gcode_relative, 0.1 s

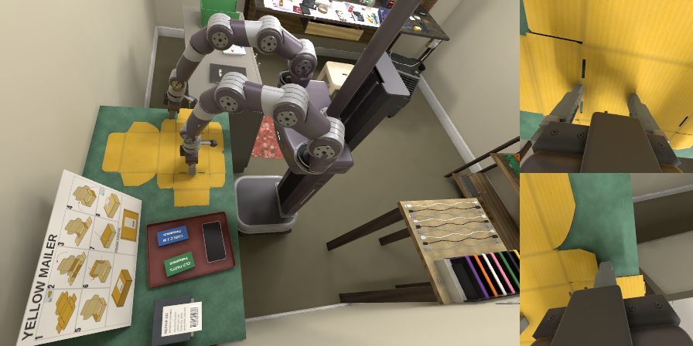R 570 -227 24, 21 0 -98, 1 -100 0, 0. L 470 35 15, 0 0 -100, 0 -100 0, 85. Base. Camera 429 593 946, -24 -47 -85, -97 11 21

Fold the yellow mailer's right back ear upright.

T1 G91 G1 X-0.2 Y-0.1 Z-1.0 A0.0 B0.0 C0.0 S0.1
T2 G91 G1 X0.0 Y0.0 Z0.0 A0.0 B0.0 C0.0 S85.0
